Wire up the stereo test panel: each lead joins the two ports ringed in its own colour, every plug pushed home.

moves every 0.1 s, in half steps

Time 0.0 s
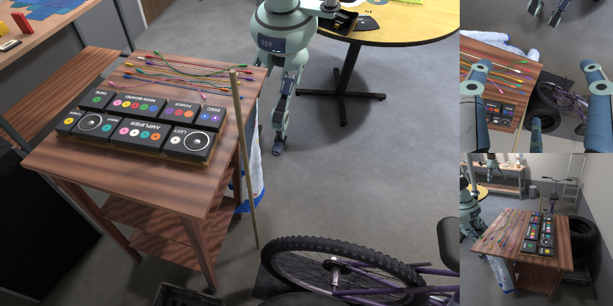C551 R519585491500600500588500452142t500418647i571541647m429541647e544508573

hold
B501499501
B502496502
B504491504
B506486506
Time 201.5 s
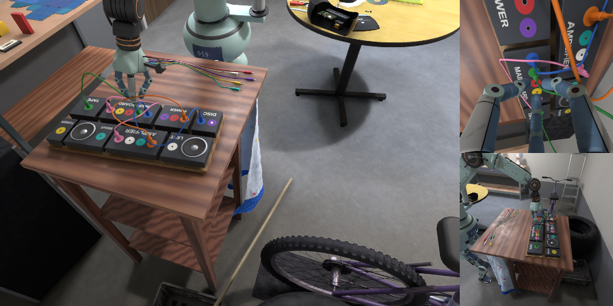C551 R421629411481597488426478436021t500481647i516509647m484509647e453538498

R502474502500508496500
R508452504500514492500
R523436513501522488500
R541432523503528486500
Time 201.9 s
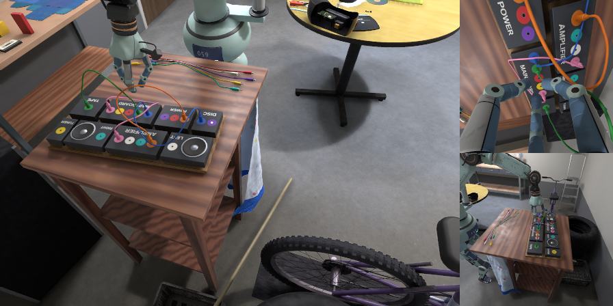C551 R425618413486599491417483446021t500481647i516509647m484509647e454535500

R560444532503532484500
R572462538503532484500
R581478545503528484500
R583494547503526484500
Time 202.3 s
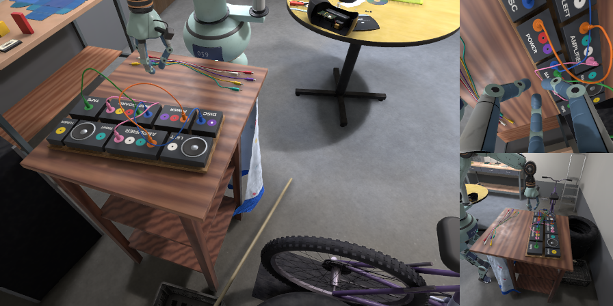C551 R439611421495600494407493464021t500481647i516509647m484509647e458528508

R585506545503526484500
R582514543503524486500
R579522545503524486500
R579528545503522486500
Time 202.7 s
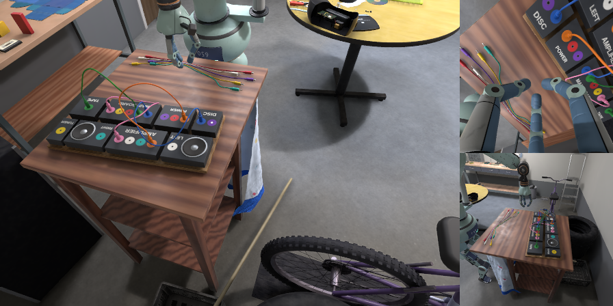C551 R458614431504600495402503483021t500481647i516509647m484509647e463522515

R578534543503522488500
R576542541503524488500
R572546538503524486500
R568552538501524486500
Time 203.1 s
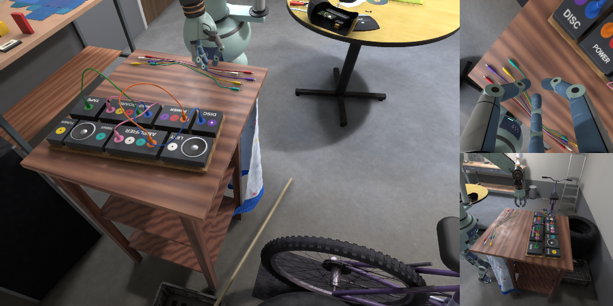C551 R476623440513599496401513501021t500481647i516509647m484509647e466519519

R560558534501524486500
R554562531503524486500
R541560523503524486500
R529558516501522486500
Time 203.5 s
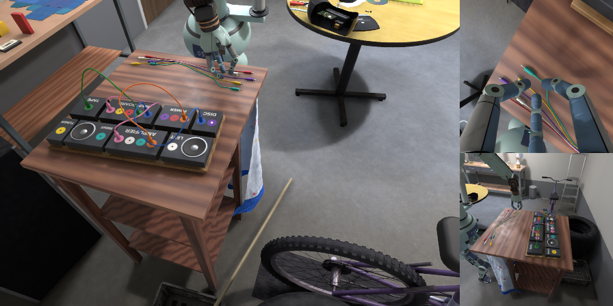C551 R488637447522597493405523521021t500481647i516509647m484509647e468520518

R515550509501518490500
R508538506500514492500
R502520502500508496500
R500506500
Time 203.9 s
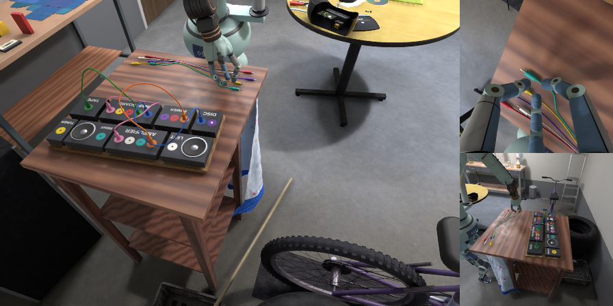C551 R490644448526596491409527530021t500481647i516509647m484509647e468522515

hold
hold
hold
R510508497
R520518495500500498500
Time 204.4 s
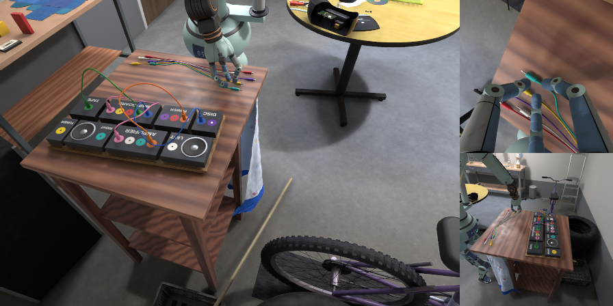C551 R491645447526596491409528530021t500481647i516509647m484509647e468523514

R518524497
R508522498
R500520500
R500520500
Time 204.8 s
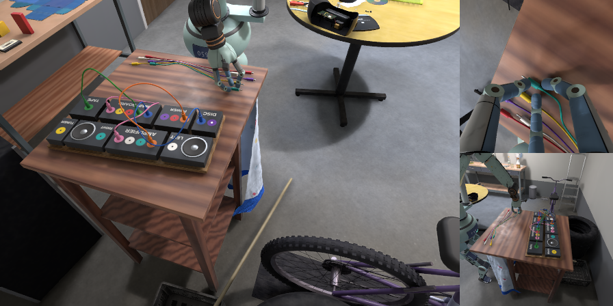C551 R493650447527596492409528530021t500481647i516509647m484509647e469525510

R504514500
R506506498
R508506498
R508504496
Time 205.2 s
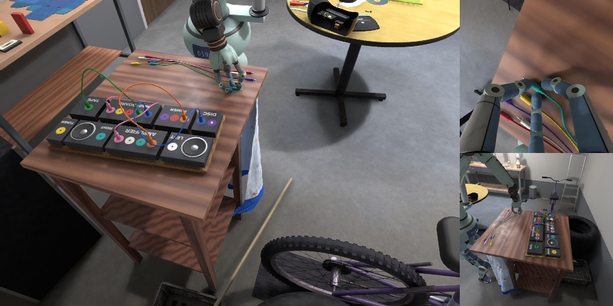C551 R494651446527596491409528530020t500482646i515509647m484509647e470526509

hold
Ri501501500
R502504500m499500500
hold
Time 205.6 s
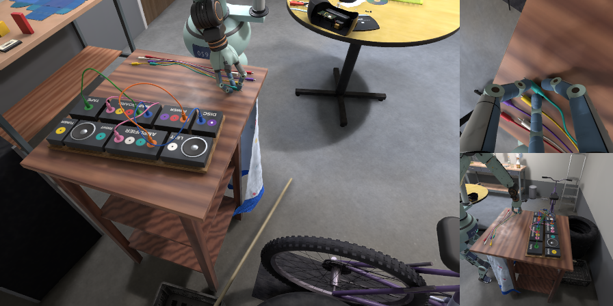C551 R495651446527596491409528529020t500482646i515509646m485509646e470526509

hold
Rt500498501
R502504500t500499500i497498500m503498500
R504504498
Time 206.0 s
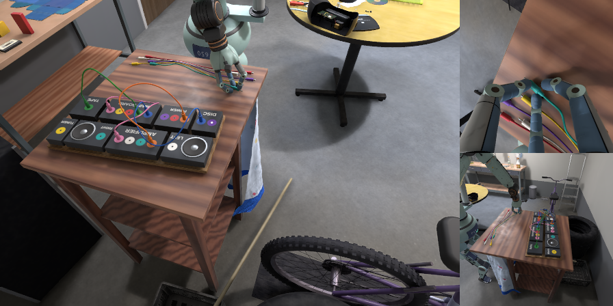C551 R495651446527596491409528529018t500482646i514508646m485508646e470526509

R508504498502498502500i497498500m504498500
R508504498i497498500m504498500
R506504498i497498501
R506502498t500501500i498499499m502499499
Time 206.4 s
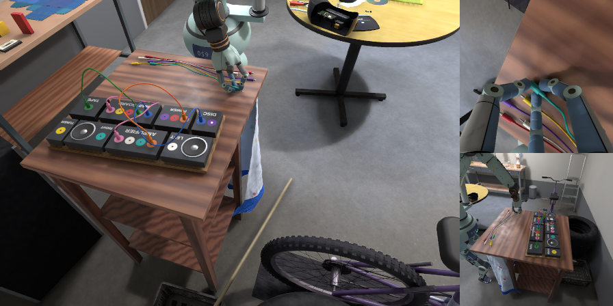C551 R496651446526596492408527529015t500481646i512507647m488507647e471526509

R504500498t500505498i495497497m505497497
R504494498t500506498i494497496m507497496
R502482500m507496496
R500468500i493497497
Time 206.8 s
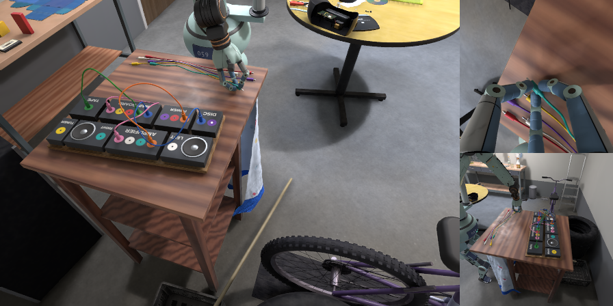C551 R497649446526596492408527529011t500485645i511506646m489505646e471526510

R498460500m507497497
R500472500m508498497
R500490500i493498497
hold
hold
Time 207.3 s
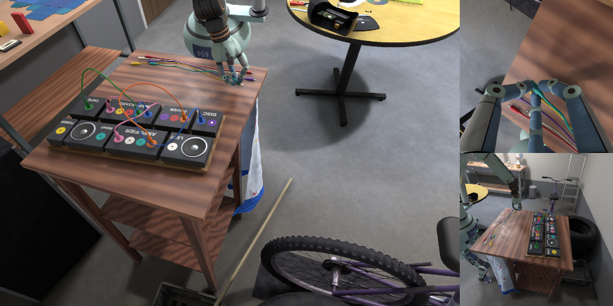C551 R497644446526596492408527529010t500486645i511505646m489505646e470523513

R496476496500494508500t500503499i491497495m509497495
R493450488497488518500m510497495
R482434475497484524500
R468430462496480526500i491498496
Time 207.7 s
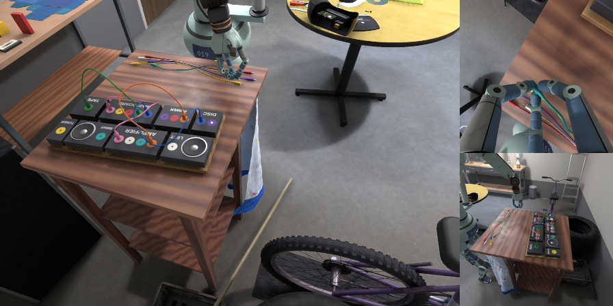C551 R495637444518598492405520523010t500486645i511505645m489505646e471521517

R455434451498480526500
R449442447499482524500i490498496m510498495
R444448440497484524500
R442456438497486522500t500502499
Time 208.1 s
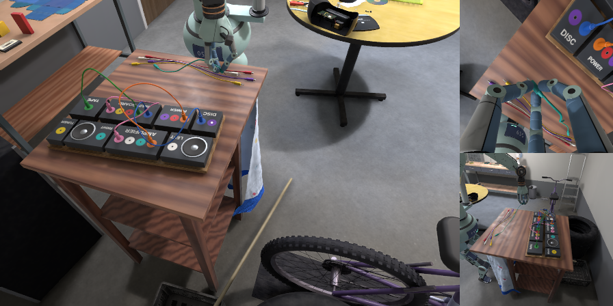C551 R484622433501600492400501508010t500486645i511506646m489506646e471522515

R440462438497486522500i490498495m511498495
R438466436497486522500
R436470436499486520500
R434474434499486520500m510498495
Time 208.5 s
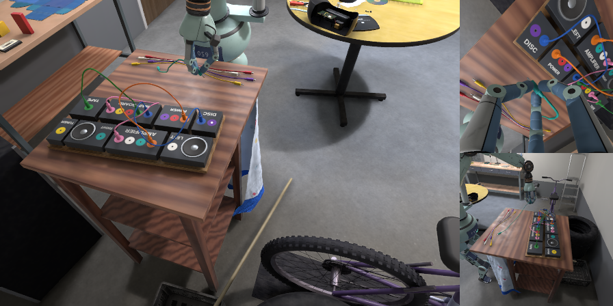C551 R470614419486598490401486498010t500486645i511506646m489506646e470527507

R434478434497486520500
R434482434497484522500t500501500
R434486432497484522500i489498495m511498495
R432490432495486522500
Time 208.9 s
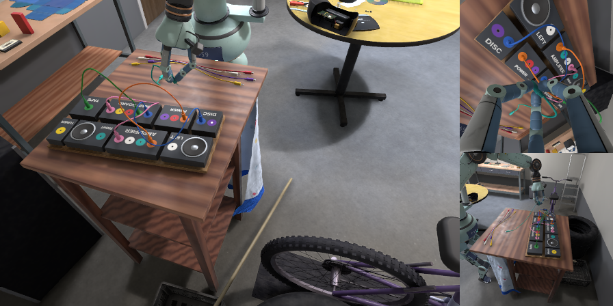C551 R453609402471595486406469486010t500486645i511506646m489506646e469536498

R430498432495484522500
R434504432497484522500i490498495
R434514432496482526500
R438526434496480528500
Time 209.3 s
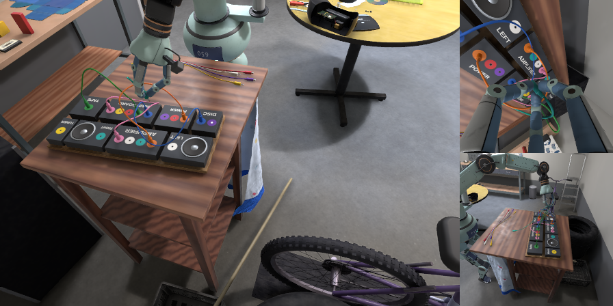C551 R437609387458588479415454475010t500486645i511506646m489506646e466549487

R444542440494478530500
R451558449494478530500
R470566466496480528500i489498495
R487568483497482524500
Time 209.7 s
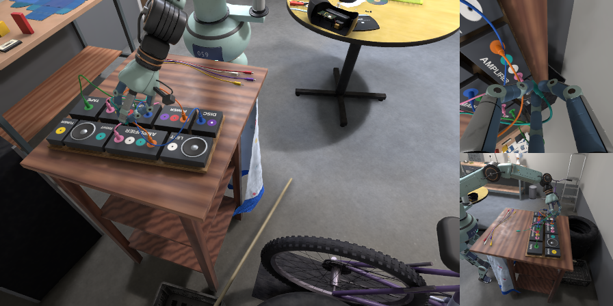C551 R426620376444577470432436464010t500486645i511506645m489506646e465559481

R504558504497488514500t500500499
R513546519t500504498i491495496m509495495
R515538523
R515536523
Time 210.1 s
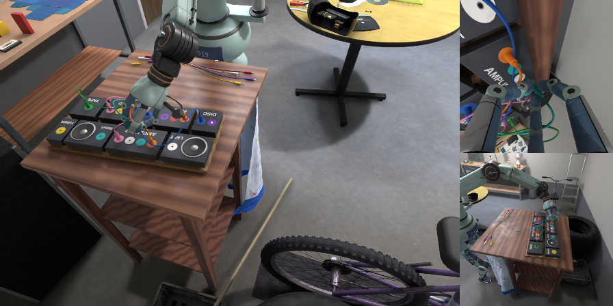C551 R427631379441573466438432462009t500488644i511505646m489505646e466557483

R509522515500500500500
hold
hold
R498502500
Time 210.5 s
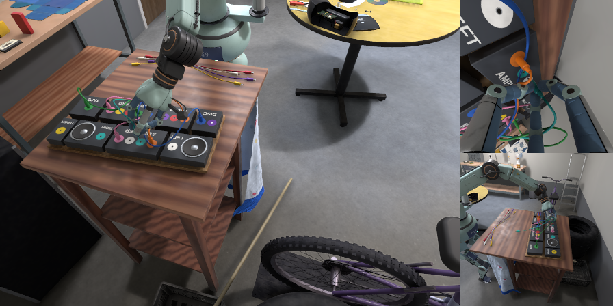C551 R429634381441573466438432462008t500488644i511505646m489505646e467556483

hold
R500500500
hold
R500504498502500496500
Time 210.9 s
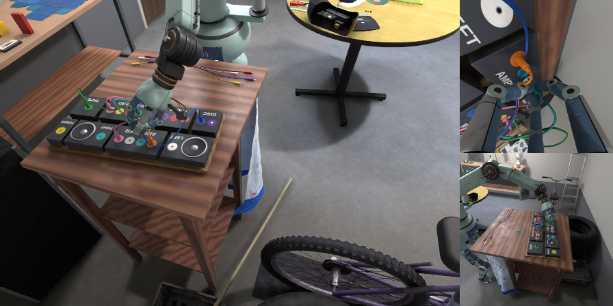C551 R428634381441573466437432462008t500488644i511505646m489505646e467556483

R500512496505500490500
R500516496507500490500
R500512498
R502512500
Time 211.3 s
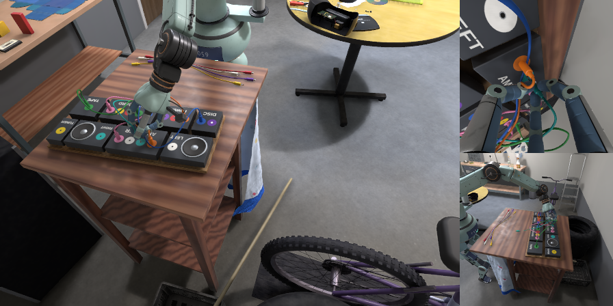C551 R428637380445577469434437459008t500488644i511505646m489505646e466558482

R502510500
R500508500
R500506500
hold
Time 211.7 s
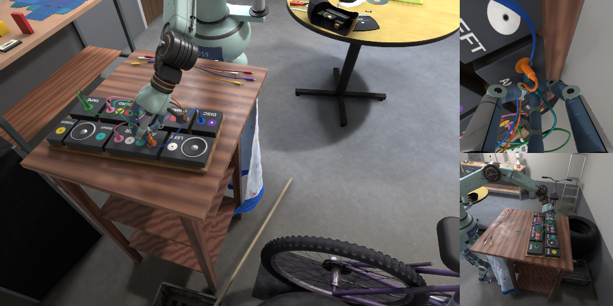C551 R429638380445577469434437459008t500488644i511505646m489505646e466559482

hold
R500510498500500498500
R498514498
R498512500
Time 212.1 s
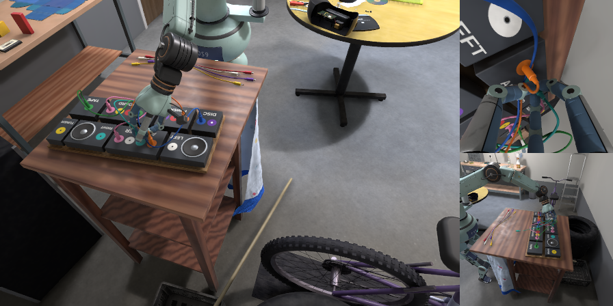C551 R429639380446578468434437459006t500490643i511504646m489504645e465559481

hold
Rm510497496
hold
R500506500t500503499i487495493m513495494
R500510500t500511494i477489484m523489485
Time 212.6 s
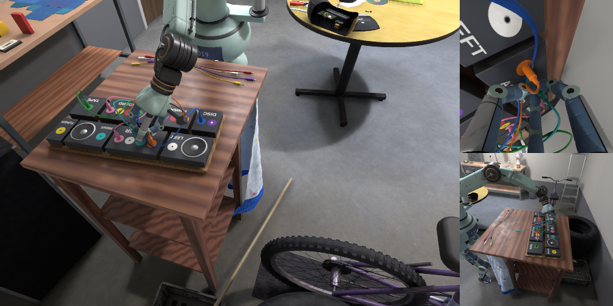C551 R429639380446578468434437460006t500491643i511504646m489504646e465559481

R500516500t500519488i468484473m532484473
R498520500i468483473m532484473
R498518498i468484473
R498516498t500512492
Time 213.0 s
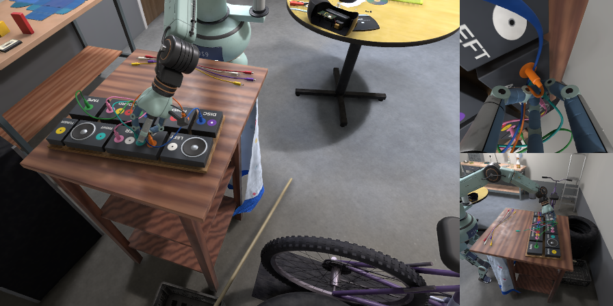C551 R429641380446578468434437460000t500497639i509502644m491501644e466560481

hold
hold
hold
hold
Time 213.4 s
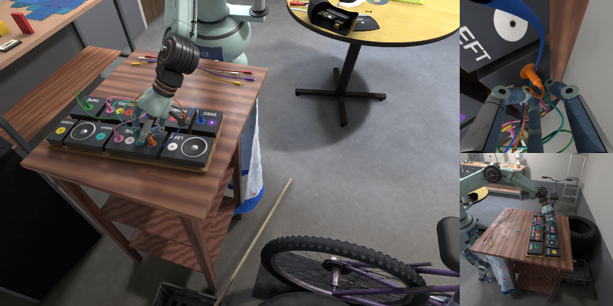C551 R429641380445578468434437460000t500498639i509502644m491501644e466560481

R498506500t500510494i472487478m528488478
R500500500t500500501i484495490m516495490
Rt500489506i500504500m500504500
R498500500502498500500t500485507i506507502m494507502
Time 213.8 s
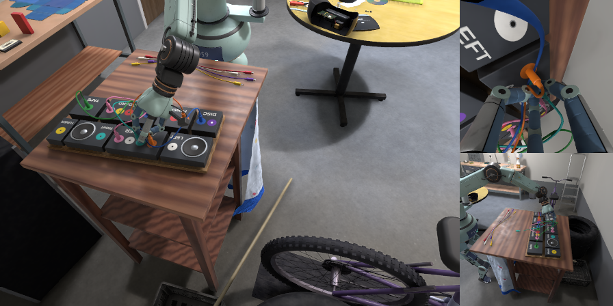C551 R429641380446578468434437459000t500497640i509502644m490501645e466560481

R496498500508492493500t500483507i506507502m494507502
R492496498513486483500t500486505i506506502m495507502
R492498498517482479500t500489503i503503501
R494498498517482479500t500490502m499502500
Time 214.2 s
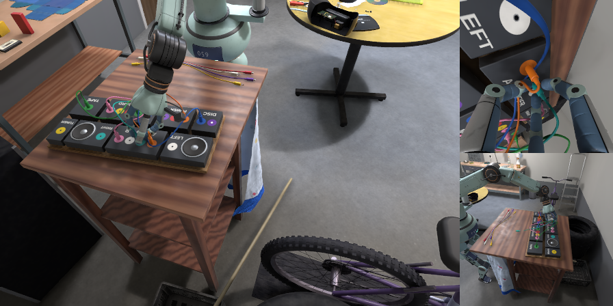C551 R428640380457585471432448448020t500482646i516509647m484509647e462560481

R496496496517482479500t500492502
R494496498517480477500t500495502
R492496496515480477500
R494494496515484481500t500500501
